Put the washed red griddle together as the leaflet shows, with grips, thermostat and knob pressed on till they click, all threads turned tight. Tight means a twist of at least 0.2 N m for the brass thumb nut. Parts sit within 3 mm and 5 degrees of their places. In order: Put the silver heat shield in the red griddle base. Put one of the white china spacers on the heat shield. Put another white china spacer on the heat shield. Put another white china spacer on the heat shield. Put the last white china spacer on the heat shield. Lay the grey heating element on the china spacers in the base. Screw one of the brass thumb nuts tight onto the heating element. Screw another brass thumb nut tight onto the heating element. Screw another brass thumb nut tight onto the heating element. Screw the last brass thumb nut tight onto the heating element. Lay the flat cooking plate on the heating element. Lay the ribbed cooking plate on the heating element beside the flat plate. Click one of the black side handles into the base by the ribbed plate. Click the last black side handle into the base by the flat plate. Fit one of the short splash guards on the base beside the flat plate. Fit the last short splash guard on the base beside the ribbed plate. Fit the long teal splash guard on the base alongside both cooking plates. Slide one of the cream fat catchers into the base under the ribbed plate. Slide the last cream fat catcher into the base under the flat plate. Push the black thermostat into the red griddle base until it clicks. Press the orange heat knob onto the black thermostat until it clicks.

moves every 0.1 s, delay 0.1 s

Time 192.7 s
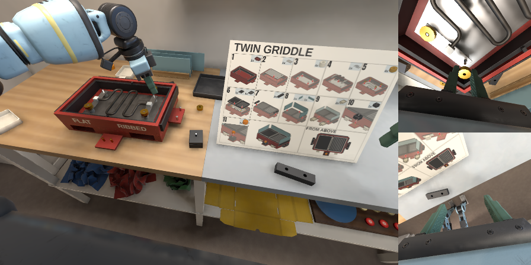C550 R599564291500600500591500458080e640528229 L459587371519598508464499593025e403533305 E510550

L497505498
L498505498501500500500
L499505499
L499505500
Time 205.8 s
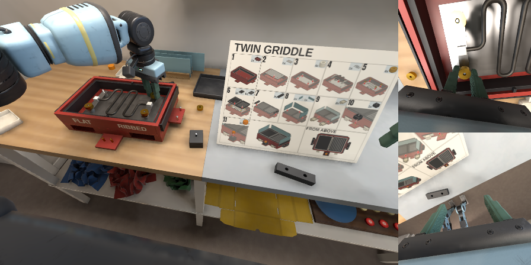C550 R599564291500600500591500458080e640528229 L458593370500600501418499557024e412532308 E510550

L501499501500551501500e501500500
L501499501500532500500
L501499501500511500500
hold
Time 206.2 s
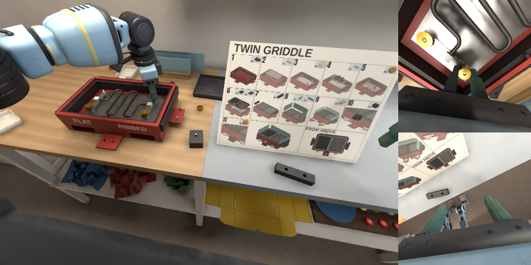C550 R599565291500600500591500458080e640528229 L458593370500600501463499593024e412533308 E510550

hold
L501499500500523500500
L501499500500546500500
L501499500500554500500e499501500
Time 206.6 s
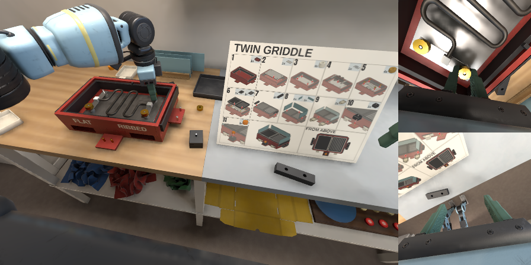C550 R599565291500600500591500458080e640528229 L458593370500600501487499599024e412534308 E510550

L501499500500555500500
L501499500500555501500
L501499500500555501500e500501500
L501499500499555500500
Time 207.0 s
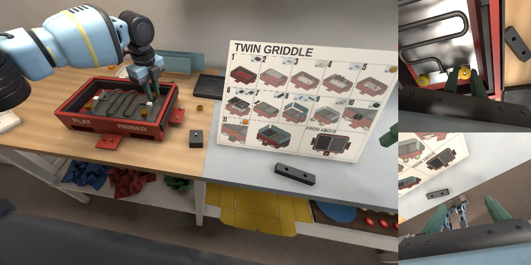C550 R599564291500600500591500458080e640528229 L458593370500600501556499583024e412535308 E510550

L501499500499555501500e501501500
L501499500500555501500
L501499500500547500510e500499500
L501499500500508500509
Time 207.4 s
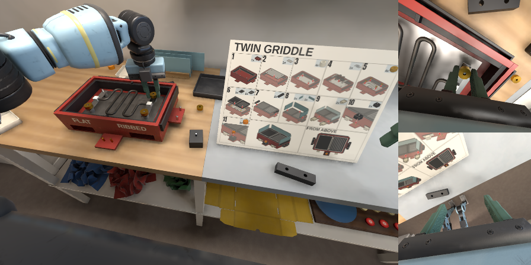C550 R599564291500600500591500458080e640528229 L458593370500600501600500505024e412535308 E510550

L500499500500468500500
L499501500500449500500e500498499
L499501500501445499500
L500500500501445499500
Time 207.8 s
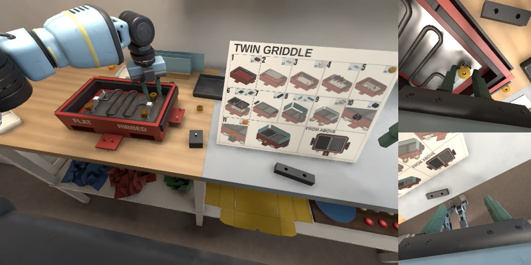C550 R599565292500600500591500458080e640529229 L458593370500600501587500549033e412535308 E510550

L500501500500445499500e500499500
L500500500500445499500
L500500500500444500500e502495500
L500499500500445500500
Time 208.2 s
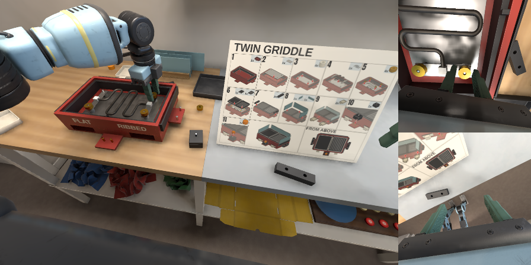C550 R599564291500600500591500458080e640528229 L458593370500600501522499598033e412534308 E510550

L500500500500446499500
L500501500500445499500
L500500500500445499500e501495500
L500500500501445500500
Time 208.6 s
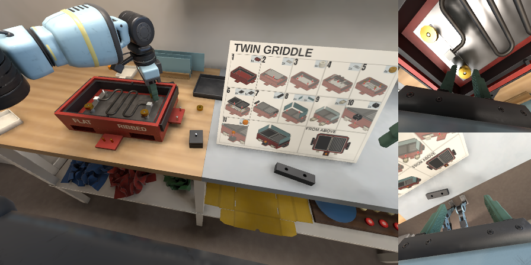C550 R599564291500600500591500458080e640528229 L458593370500600501442499582033e412534308 E510550

L500499500501445500500
L500500500500445499500
L500500500500445499500e501497500
L500500500501445499500
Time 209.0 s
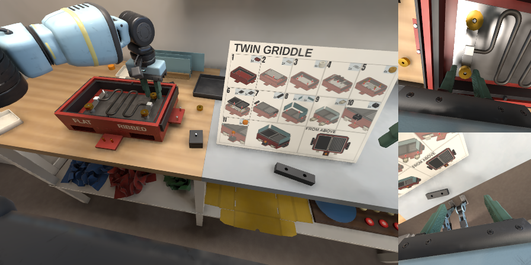C550 R599564291500600500591500458080e640528229 L458593370500600501403499522033e412533308 E510550

L500499500501446499500e501496501
L500500500500445499500
L500500500500445499500e501497500
L500500500500445499500
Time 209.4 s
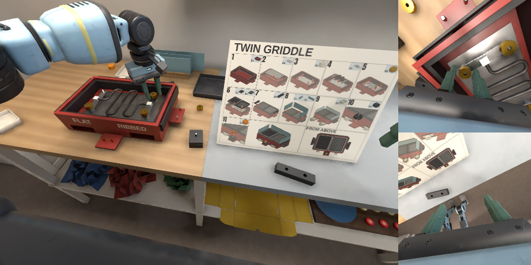C550 R599564291500600500591500458080e640528229 L458593370500600501425501434033e413531308 E510550

L500500500501445500500e502494500
L500500500501445500500
L500500500500453499487
L500500500500492499500
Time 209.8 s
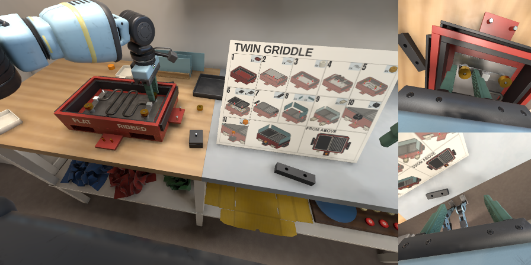C550 R599564291500600500591500458080e640528229 L458593370499600501496501400033e413529308 E510550

L500500500500533500500e499500500
L500500500500552501500
L500500501500555501500
L500500501500555501495e499503500
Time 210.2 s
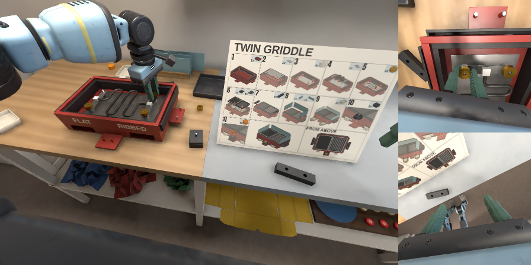C550 R599564291500600500591500458080e640528229 L458593370500600501452501412024e413529308 E510550

L500500501500555501500
L500500501499554501500
L500500501499554501500e501501500
L500500501500555501500
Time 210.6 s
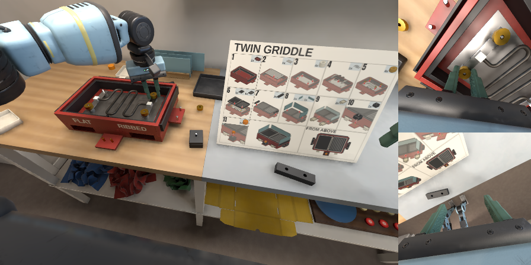C550 R599564291500600500591500458080e640528229 L458593370500600501403500476023e412532308 E510550

L501500501500556501500
L501500501500555501500e500503500
L501500501500555501500
L501500501500555501500e501500500
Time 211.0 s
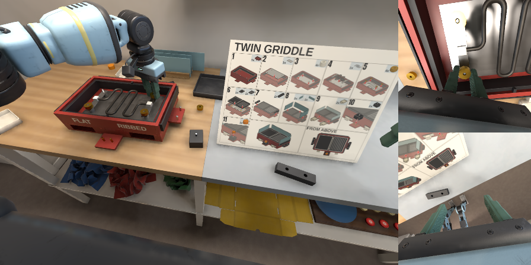C550 R599564291500600500591500458080e640528229 L458592370500600501417500556023e412532308 E510550

L501499501500552501500
L501499501500532501500
hold
L501499501501502500500
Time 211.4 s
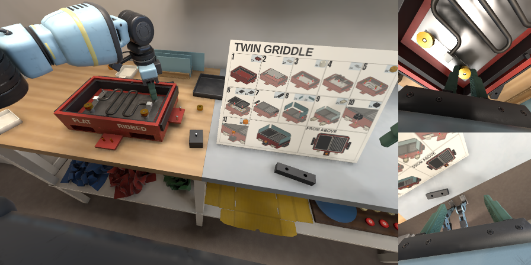C550 R599564291500600500591500458080e640528229 L458593370500600500463499593023e412533308 E510550

hold
hold
L501499501500522500500
L501499501500546500500e500501500
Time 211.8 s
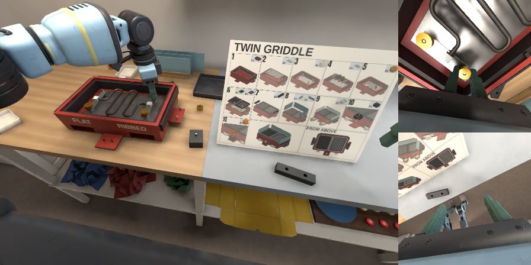C550 R599564291500600500591500458080e640528229 L458593370500600500469499595023e412533308 E510550

L501499500500554500500
L501499500500554501500
L501499500500555501500e501499500
L501499500500555500500
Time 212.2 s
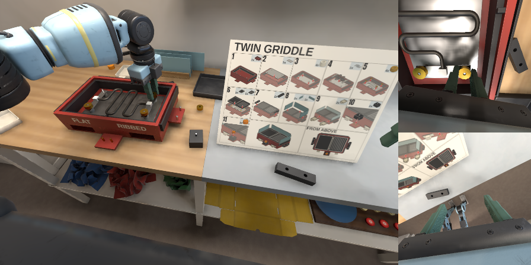C550 R599564291500600500591500458080e640528229 L458593370500600501547499588023e412534308 E510550

L501499500500555501500
L501499500500555501500e501501501
L501499500499555501500
L501499500499547501510
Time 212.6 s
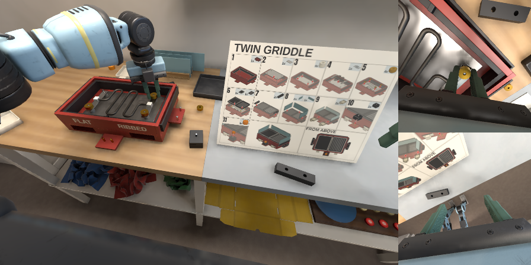C550 R599564291500600500591500458080e640528229 L458593370500600501597500524023e412535308 E510550

L501499500500509500500
L500500500500468500500e501497500
L499501500500448500500
L499500500500445500500e500497499
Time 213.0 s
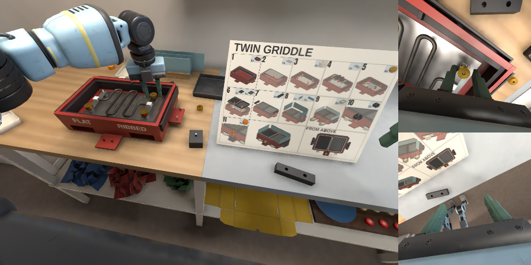C550 R599564291500600500591500458080e640528229 L458593370500600501595500530033e412535308 E510550

L500500500500445499500
L500500500501445499500
L500500500500445500500e501496499
L500500500500445500500
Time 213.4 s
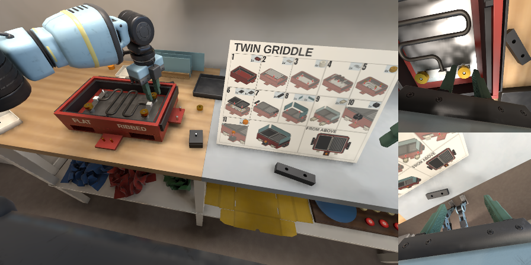C550 R599564291500600500591500458080e640528229 L458593370500600501542499591033e412535308 E510550

L500499500501446499500
L500501499500446499500e499499500
L500500500500444499500
L500500500500445500500e501495499
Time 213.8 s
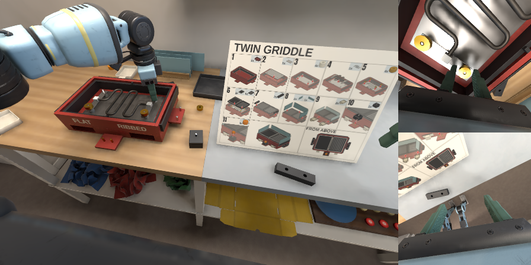C550 R599564291500600500591500458080e640528229 L458593370500600501471499596033e412533308 E510550

L500498500501445499500
L500500500501445499500
L500501500500445499500e501497500
L500500501500445499500
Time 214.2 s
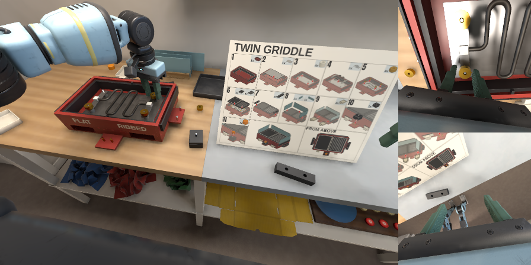C550 R599564291500600500591500458080e640528229 L458593370500600501405500532033e412532308 E510550

L500500500500445500500
L500501499500445500500
L500500500501445499500e500496500
L500500500501445499500
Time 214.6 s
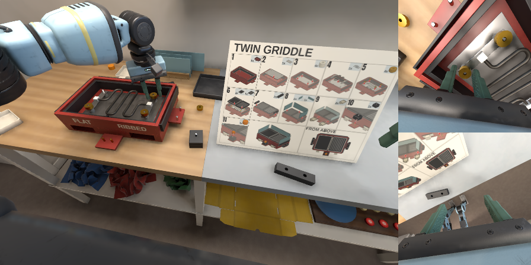C550 R599564291500600500591500458080e640528229 L458593370499600501412500452033e413532308 E510550

L500499500500445499500
L500499500500445499500e502494500
L500501500500445499500
L500500500501453500487
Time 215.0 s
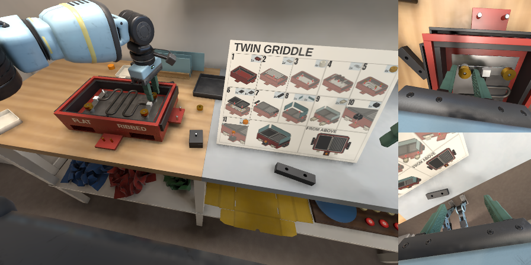C550 R599564291500600500591500458080e640528229 L458593370500600501477501403033e413530308 E510550

L500500500500491500500
L500499500500532500500e499500500
L500500500500551501500
L500500500500555501500
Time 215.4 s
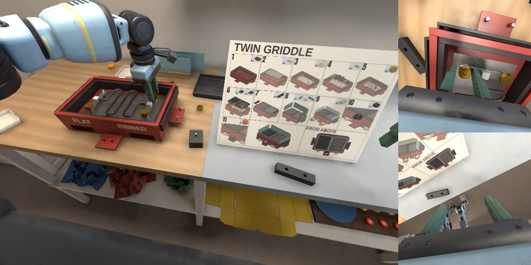C550 R599564291500600500591500458080e640528229 L458593370500600501472501404033e413529308 E510550

L500501500499555501500e499502499
L500501501499555501500
L500501501500555501500
L500501501500555500493
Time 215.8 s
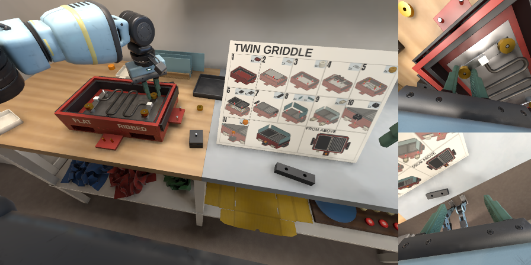C550 R599564291500600500591500458080e640528229 L458593370499600501410500457025e413531308 E510550

L500501501499555500504e500501500
L500501501499555501500
L501500501500555501500
L501500501500555501500
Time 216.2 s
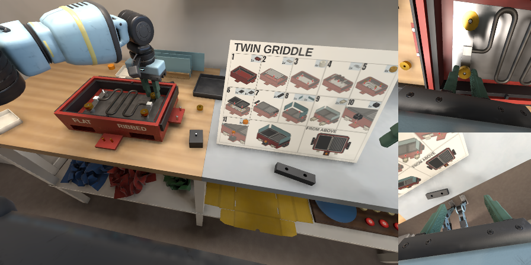C550 R599564291500600500591500458080e640528229 L458592370500600501407500538025e412532308 E510550

L501500501500555501500e501500500
L501500501500551500500
L501500501500532500500
L500500500500512500500
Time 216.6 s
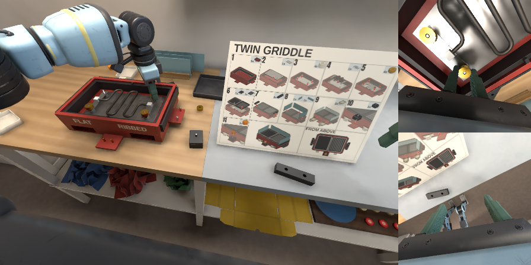C550 R599565291500600500591500458080e640528229 L458593370500600501459499591024e412533308 E510550

hold
hold
L500500500500523501500
L500500500500546501500e500501500
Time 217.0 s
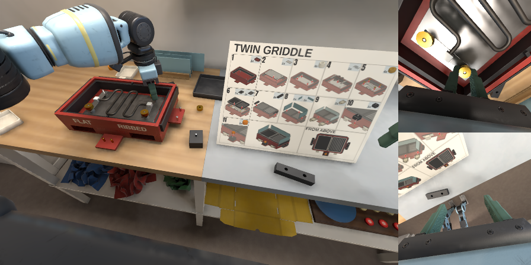C550 R599565291500600500591500458080e640528229 L458593370500600501468499595024e412534308 E510550

L500500500500554501500
L500500500500555501500
L500500501500555501500e500501500
L500500501500555501500
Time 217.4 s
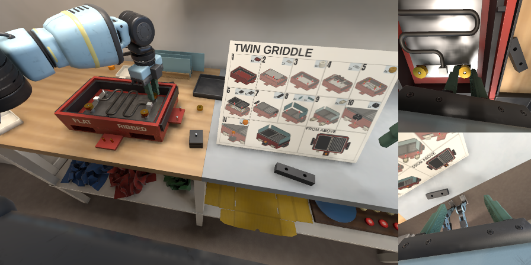C550 R599564291500600500591500458080e640528229 L458593370500600501547499588024e412535308 E510550

L500500501500555501500e500501500
L500500501499555501500
L500500501499555501500e501501500
L500500501500548501510
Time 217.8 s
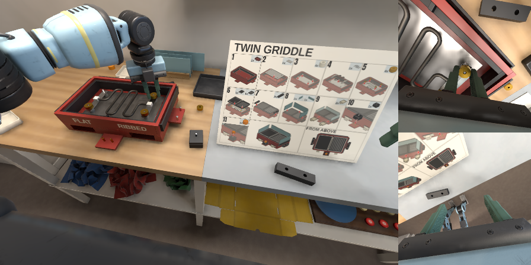C550 R599564291500600500591500458080e640528229 L458593370500600501597500524024e412535308 E510550

L500500502500509500500
L501500501500467500500e501498499
L500501500500448500500
L500500500501445499500e499495499
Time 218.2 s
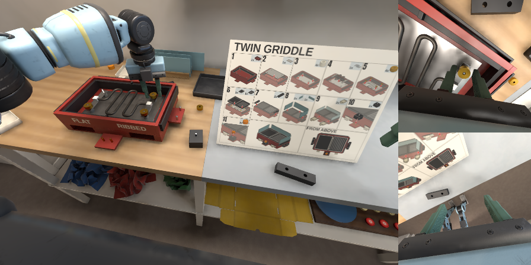C550 R599564291500600500591500458080e640528229 L458592370499600501596500529034e412535308 E510550

L500501500501445499500
L500499500500445500500
L500500500500445499500e500499500
L500500500501444499500
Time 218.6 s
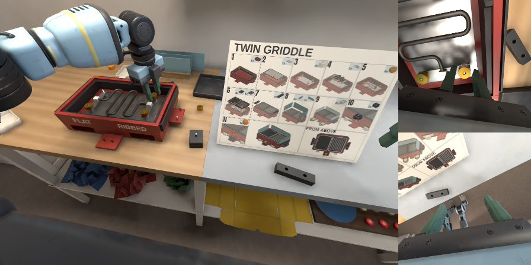C550 R599564291500600500591500458080e640528229 L458593370500600501542499591034e412535308 E510550

L500500500500445499500e500498500
L500500500500445499500
L500500500500445500500e502495500
L500500500500446500500
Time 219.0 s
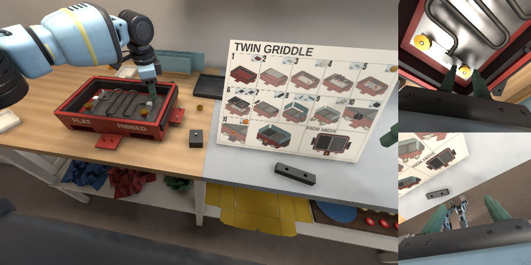C550 R599564291500600500591500458080e640528229 L458592370500600501470499595034e412533308 E510550

L500500500500446499500
L500501499500445499500
L500500500501444499500e500495500
L500500500501445500500
